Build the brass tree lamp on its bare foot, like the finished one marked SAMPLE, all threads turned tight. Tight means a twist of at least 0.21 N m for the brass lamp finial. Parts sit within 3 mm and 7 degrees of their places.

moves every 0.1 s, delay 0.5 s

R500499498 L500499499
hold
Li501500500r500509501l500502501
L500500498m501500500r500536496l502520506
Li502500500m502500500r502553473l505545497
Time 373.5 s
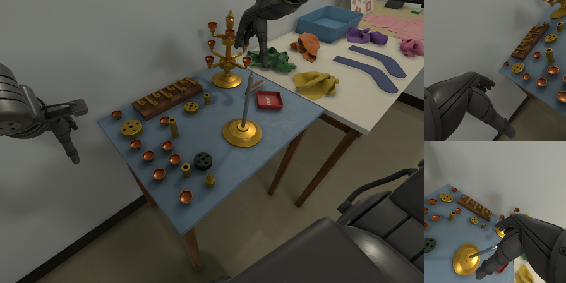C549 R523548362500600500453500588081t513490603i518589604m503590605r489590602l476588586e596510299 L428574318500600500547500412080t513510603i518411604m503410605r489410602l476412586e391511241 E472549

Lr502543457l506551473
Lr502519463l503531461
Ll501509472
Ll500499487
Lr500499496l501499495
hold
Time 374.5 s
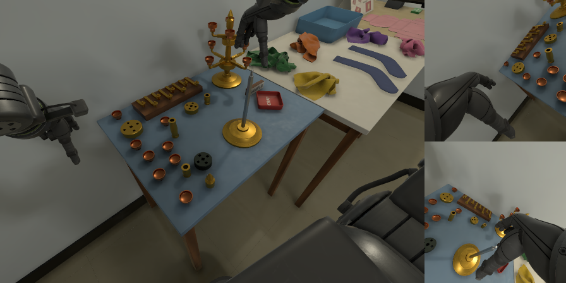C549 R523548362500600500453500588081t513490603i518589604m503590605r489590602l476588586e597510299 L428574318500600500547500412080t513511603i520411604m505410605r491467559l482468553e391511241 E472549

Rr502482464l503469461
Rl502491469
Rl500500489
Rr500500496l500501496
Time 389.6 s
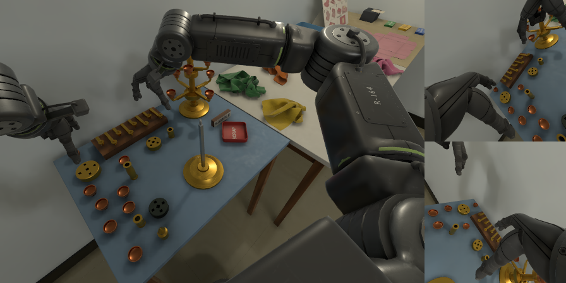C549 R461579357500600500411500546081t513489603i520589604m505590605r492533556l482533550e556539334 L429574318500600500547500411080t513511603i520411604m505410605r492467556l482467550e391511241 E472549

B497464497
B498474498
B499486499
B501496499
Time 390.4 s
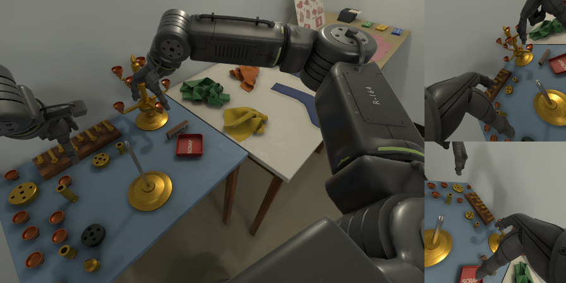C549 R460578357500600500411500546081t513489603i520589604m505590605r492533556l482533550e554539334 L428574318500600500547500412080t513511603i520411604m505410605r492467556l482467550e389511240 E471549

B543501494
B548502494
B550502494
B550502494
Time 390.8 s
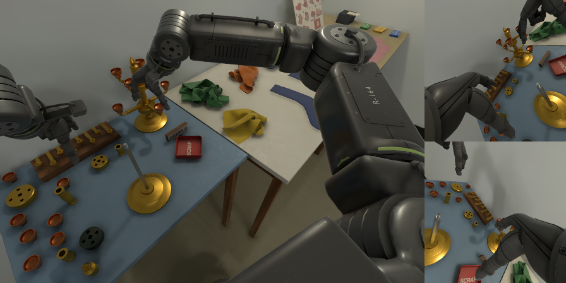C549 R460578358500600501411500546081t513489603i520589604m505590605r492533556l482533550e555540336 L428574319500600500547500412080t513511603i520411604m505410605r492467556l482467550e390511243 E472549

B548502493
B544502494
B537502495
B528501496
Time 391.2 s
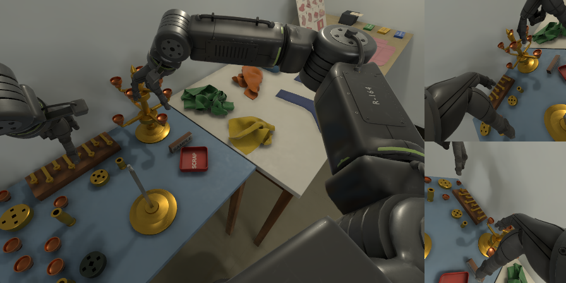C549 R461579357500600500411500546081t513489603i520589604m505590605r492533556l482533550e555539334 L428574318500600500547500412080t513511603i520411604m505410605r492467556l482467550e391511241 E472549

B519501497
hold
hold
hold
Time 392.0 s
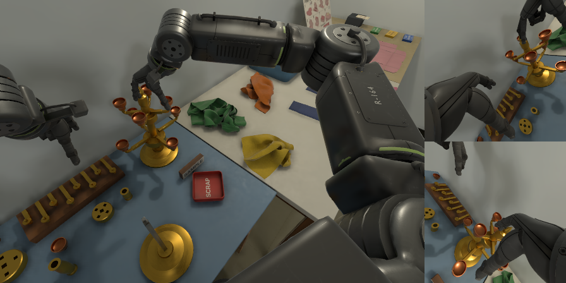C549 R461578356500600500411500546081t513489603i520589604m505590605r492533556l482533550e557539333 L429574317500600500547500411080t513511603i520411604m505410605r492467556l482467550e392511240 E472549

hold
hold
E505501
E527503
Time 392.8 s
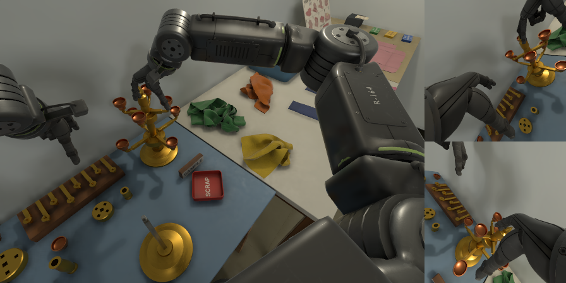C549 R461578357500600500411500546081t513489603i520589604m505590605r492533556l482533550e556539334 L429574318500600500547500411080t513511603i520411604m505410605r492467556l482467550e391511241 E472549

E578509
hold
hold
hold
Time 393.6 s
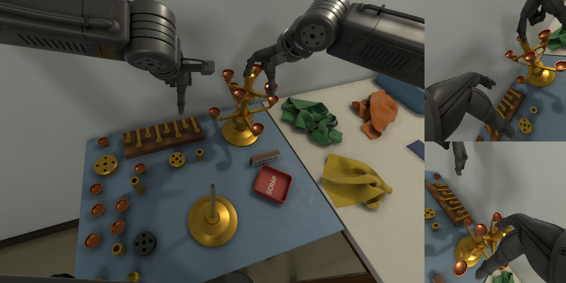C553 R534577359500600500449500586081t513489603i520589604m505590605r492533556l482533550e602538289 L486573343500600500492500400080t513511603i520411604m505410605r492467556l482467550e413510298 E504553

R487500499499501502500t500505501i500492501m500495500 L491507500
R474501498498503504500t500510501i500487501m500489500 L481515502
R456503498496505507500t500511501i500487500m500488500 L468525504
R444506497495508510500t500512500i500489500m500488500 L459532506
R436512496493510514500t500512500i500495500m500488500e468508523 L455536506e468525490
R434520494493512517500t500505500i500495500m500495500 L455536506
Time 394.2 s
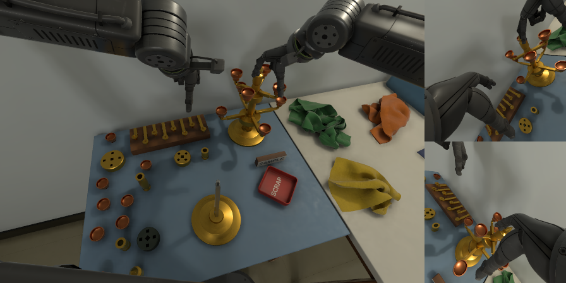C553 R537577358500600500451500587081t513489603i520589604m505590605r492533556l482533550e604538287 L489573344500600500490500401080t513511603i520411604m505410605r492467556l482467550e415510300 E505553

R439531492492513520500t500505500i500496500m500495500 L462531504
R447542490493514522500t500508500i500496500r500501499 L470525502e477528492
R463554488493515523500t500501500i500499500m500498500 L482516501
R478564487494515524500t500504500i500497500m500497500r500500499
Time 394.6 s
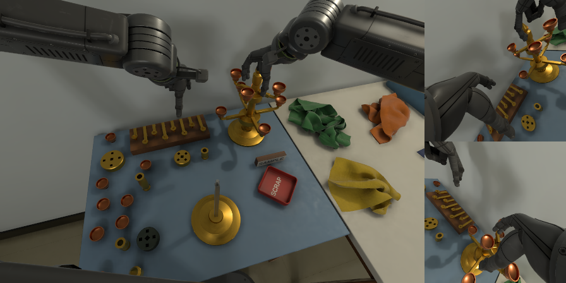C553 R526578358494600497455500589060t513502605i520573605m505576605r492533556l482533550e598539292 L481579345500600500490500401080t513511603i520411604m505410605r492467556l482467550e408515299 E505553

R492571486495515524500t500499500i500501500m500499500
R502573485496514523500t500499500i500501500e513563479
R505574485497513521500m500501500
R505573485498512519500
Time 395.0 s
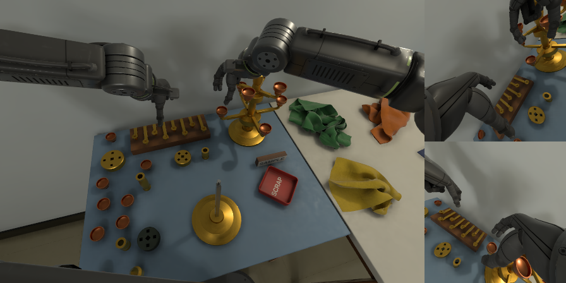C553 R506586357473596491468500595045t513511605i520568605m505568605r492534556l482533550e590545298 L468590347501600500490500401080t513511603i520411604m505410605r492467556l482467550e399522296 E505553

R502567488499510516500
R500558490499508512500
R497545493500505508500
R496533496
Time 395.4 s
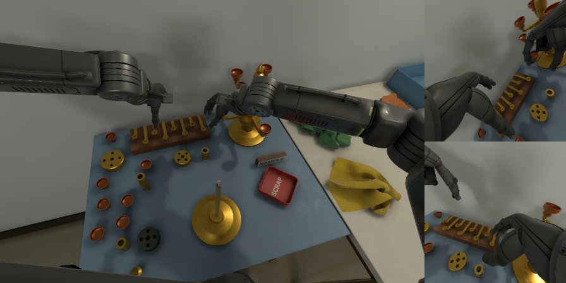C553 R499608353448585492485500599042t513512605i520567605m505567605r492534555l482533550e591563295 L466592348500600500490500401080t513511603i520411604m505410605r492467556l482467550e396526295 E505553

R496519498
hold
hold
R500500499
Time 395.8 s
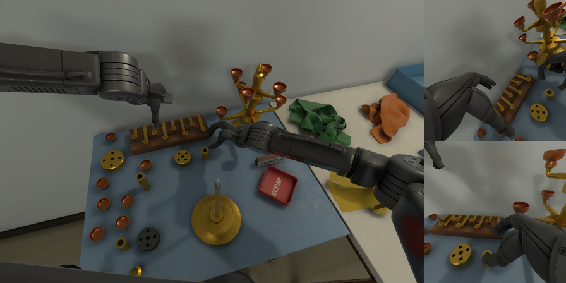C553 R499629350432573497496500600044t513511605i520568605m505567605r492534555l482533550e591583286 L466592348500600500490500401080t513511603i520411604m505410605r492467556l482467550e396526295 E505553

hold
hold
hold
hold
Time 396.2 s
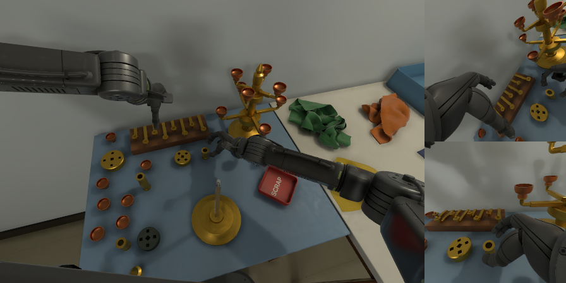C553 R498638349429571499498500600044t513511605i520568605m505567605r492534555l482533550e589590283 L466592348500600500490500401080t513511603i520411604m505410605r492467556l482467550e397526295 E505553

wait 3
R501499499 L501498498
hold
hold
R501499499
hold
hold
R499505499
R497510500499501501500
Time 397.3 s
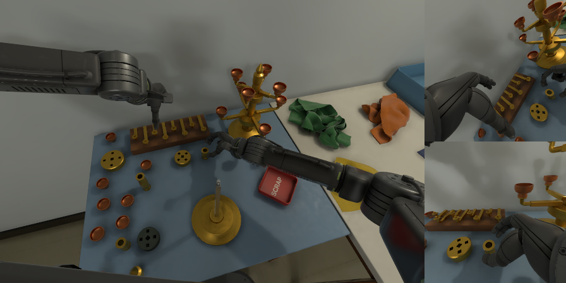C553 R498638349430571499498500600044t513511605i520568605m505567605r492534555l482533550e589590283 L466592348500600500490500401080t513511603i520411604m505410605r492467556l482467550e397526295 E505553

R496514499
R495515499
R495515499500500500500
R496514499e491505501
R497510499e493502502
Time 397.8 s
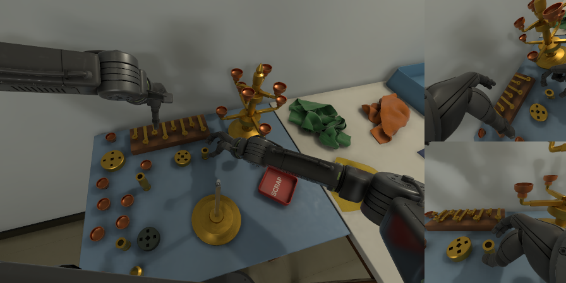C553 R498638349430571499498500600044t513511605i520568605m505567605r492534555l482533550e588590283 L466592348500600500490500401080t513511603i520411604m505410605r492467556l482467550e397526295 E505553

hold
hold
hold
hold
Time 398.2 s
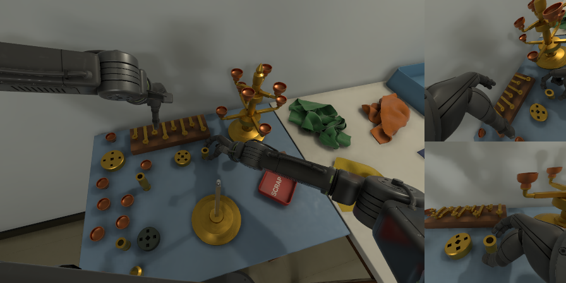C553 R496643350429570499499501600044t513511605i520568605m505567605r492534555l482533550e586593282 L466592348500600500490500401080t513511603i520411604m505410605r492467556l482467550e397526295 E505553

Rt500503500i500497500m500497500
Rt500505500i500495500m500495500
Rt500505500i500495500m500495500
Rt500505500i500495500m500495500
Rt500504500i500495500m500495500
Rt500504500i500495500m500495500
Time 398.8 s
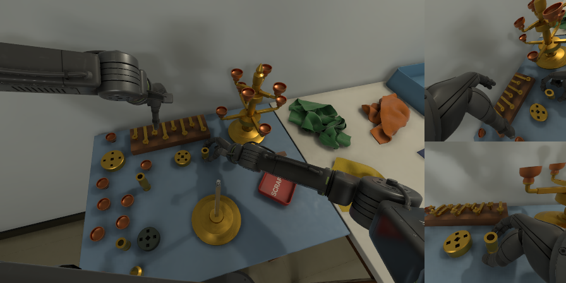C553 R496646350429571499499500600044t513511605i520568605m505567605r492534555l482533550e584594282 L466592348500600500490500401080t513511603i520411604m505410605r492467556l482467550e397526295 E505553

Rt500505500i500495500m500495500
Rt500505500i500495500m500495500
Rt500505500i500495500m500494500
Rt500504499i500498499m500498499
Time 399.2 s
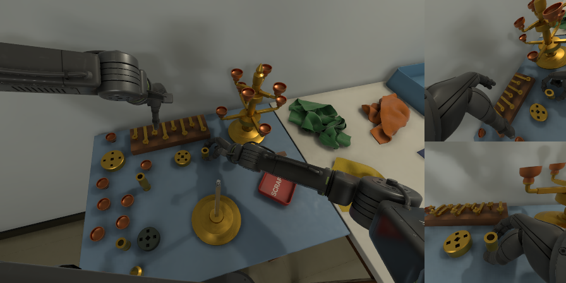C553 R496646350429571499499500600033t513516605i520562605m505562605r492534555l482533550e584594282 L466592348500600500490500401080t513511603i520411604m505410605r492467556l482467550e397526295 E505553

Rt501511497i499496499m500496498r500500499l500500499
Rt501518494i499493497m500493496r500500497l500500498
Rt501518494i499492497m500492496
R500494499t501518494i499490497m499490496l501500498
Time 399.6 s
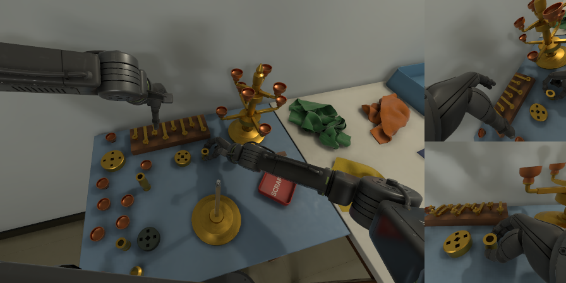C553 R496646350429571499499500600023t513521605i520557606m505556606r492534555l482533550e584594282 L466592348500600500490500401080t513511603i520411604m505410605r492467556l482467550e397526295 E505553

R500487498r500500498l501501498
R501481498500499500500r500500498
R501477497500498500500m500492497r500500498l500500498
R502469492500494500500
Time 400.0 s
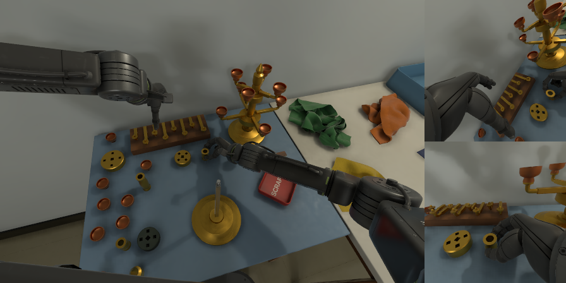C553 R496646350429571499499500600020t513523604i520556605m505555605r492534554l482533549e584594282 L466592348500600500490500401080t513511603i520411604m505410605r492467556l482467550e397526295 E505553

R502461484500489500500t503517495r500500498l500500498
R504453476501483500500e526450516
R505448470500478501500
R505449467500475500500
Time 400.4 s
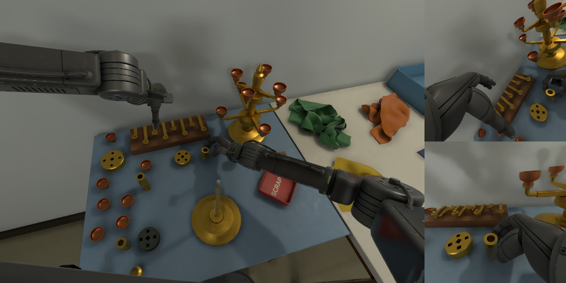C553 R496643349429571499499501600019t512523604i520556605m504554605r492534551l483533546e585593283 L466592348500600500490500401080t513511603i520411604m505410605r492467556l482467550e397526295 E505553

R503452465499474501500i498490497r500501499l500501499e507403527
R502459468499476501500
R505465476500480500500
R511469482501483499500
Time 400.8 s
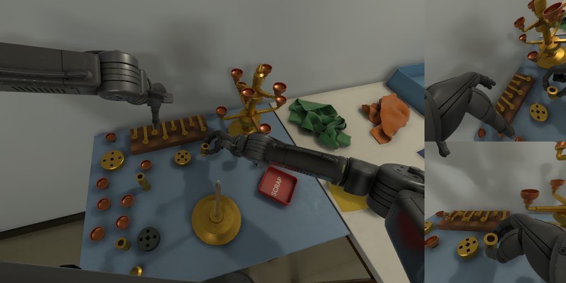C553 R496632345430571492489500599019t512523604i520556605m505554605r492533549l482533544e591584286 L466592348500600500490500401080t513511603i520411604m505410605r492467556l482467550e397526295 E505553

R513467481501482498500r500501499l500501499e451403507
R511464475500478499500e469431496
R508462470499475499500e482453492
R507462468499473499500e490464490
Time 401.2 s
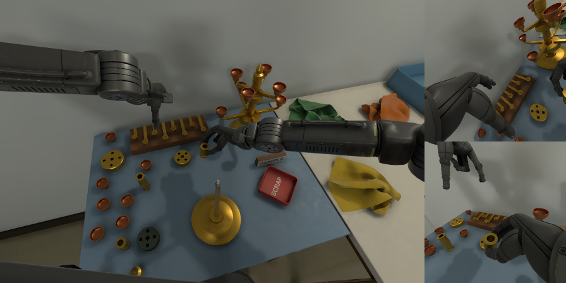C553 R496617334434570472461500592019t513523604i520556605m505554605r492534548l482534543e595557293 L466592348500600500490500401080t513511603i520411604m505410605r492467556l482467550e396526295 E505553

R506462467499473498500e492468489
R506462466499473498500e492469488
R506460464499473499500e495472487
R506458462500473499500e500476486
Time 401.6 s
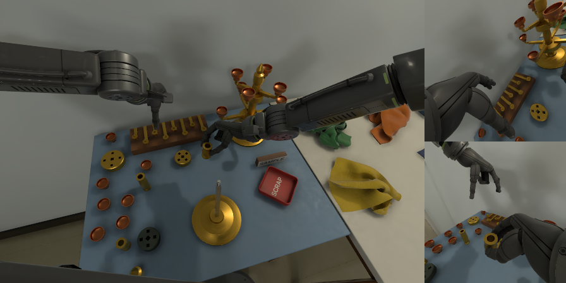C553 R499606327441570461444499583019t513523604i520556605m505554605r492535547l482535543e583525297 L466592348500600500490500401080t513511603i520411604m505410605r492467556l482467550e397526295 E505553

R506456458500473500500e507481484
R507457455500474500500e513486484
R507466458499479500500e516493487
R507479463499483499500e515500492
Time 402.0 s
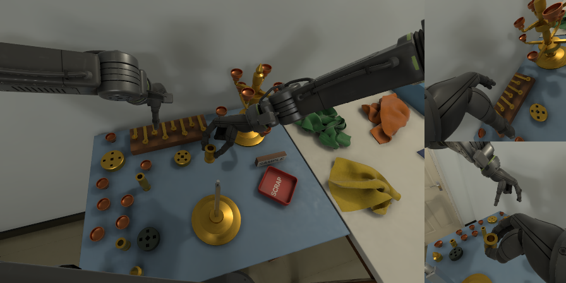C553 R500594317455571446423499564019t513523604i520556605m505554605r492535547l482535542e580513294 L466592348500600500490500401080t513511603i520411604m505410605r492467556l482467550e396526295 E505553

R505496475e513510500
R503507486e511517505
R501510494
hold
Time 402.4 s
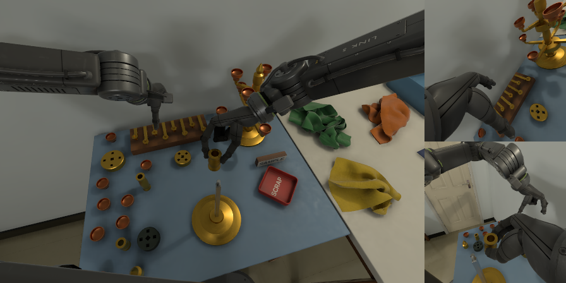C553 R502581304472571435408499539019t513523604i520556605m505554605r492535547l482535542e582506288 L466592348500600500490500401080t513511603i520411604m505410605r492467556l482467550e397526295 E505553

hold
hold
hold
hold
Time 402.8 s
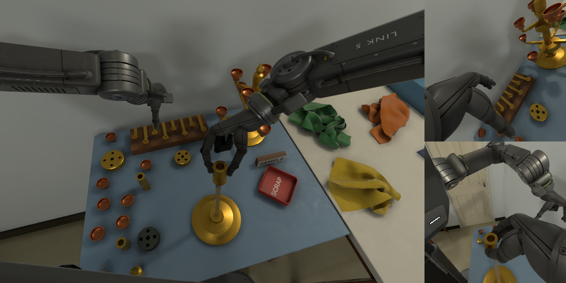C553 R504577295482571431403501526019t513523604i520556605m505554605r492535547l482535542e587507287 L466592348500600500490500401080t513511603i520411604m505410605r492467556l482467550e397526295 E505553

hold
hold
hold
R500499500504500500500
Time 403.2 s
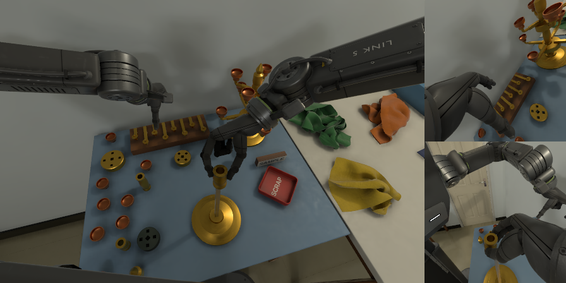C553 R504579295483570431403501525019t513523604i520556605m505554605r492535547l482535542e588509288 L466592348500600500490500401080t513511603i520411604m505410605r492467556l482467550e397526295 E505553

R500499501507500500500
R499499501510500501500
R499499501510500501500
R499501501508500500500
R500504500
R500507499
R501509499
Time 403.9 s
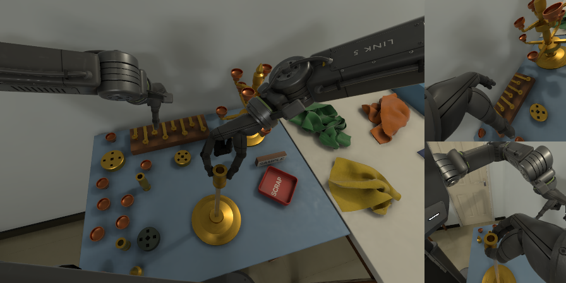C553 R504579295483572433403500525019t513523604i520556605m505554605r492535547l482535542e588509287 L466592348500600500490500401080t513511603i520411604m505410605r492467556l482467550e397526295 E505553

R501511499
R501511499
R500512498
R500511499
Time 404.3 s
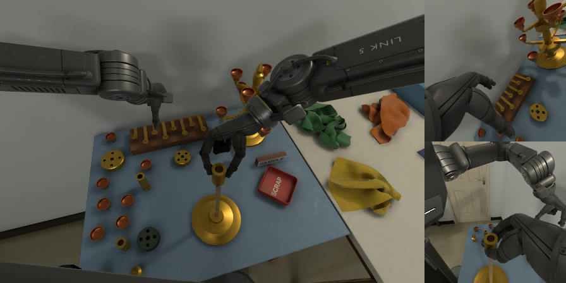C553 R504580296482578440403497525019t513523604i520556605m505554605r492535547l482535542e588508286 L466592348500600500490500401080t513511603i520411604m505410605r492467556l482467550e397526295 E505553

R500511499
R501513499
R501519499
R501528499
